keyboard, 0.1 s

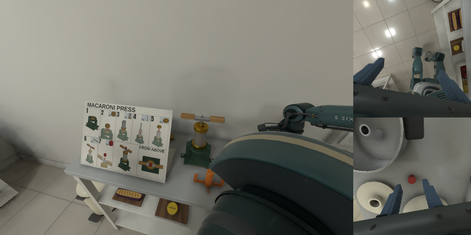R 406 400 332, 2 100 -1, 2 1 100, 42. L -394 74 -68, 0 100 0, 71 0 71, 110. Base. Head -45 32. Camera 490, 0 53 85, 100 0 0

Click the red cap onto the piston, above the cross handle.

R> d3 f11 q1 j1
